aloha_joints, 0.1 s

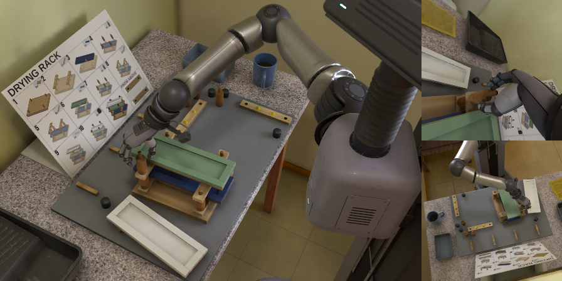R joints 106 59 61 110 -110 -39 33, 523 -138 163, 3 -2 -100, 87 49 2, 36, tips 12 15 104, 20 63 105, 5 64 105, -8 34 52. Torso joints 778. Base. Camera 256 550 1055, 9 -65 -75, -99 -14 1
[1.842, 1.025, 1.073, 1.928, -1.919, -0.687, 0.572, 0.45, 0.012, 0.015, 0.104, 0.020, 0.063, 0.105, 0.005, 0.064, 0.105, -0.008, 0.034, 0.052, 0.778, 0.000, 0.000, 0.000]

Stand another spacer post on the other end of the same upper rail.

[1.922, 1.053, 1.123, 1.947, -1.795, -0.779, 0.492, 0.46, 0.012, 0.014, 0.104, 0.020, 0.063, 0.105, 0.005, 0.064, 0.105, -0.008, 0.034, 0.054, 0.778, 0.000, 0.000, 0.000]
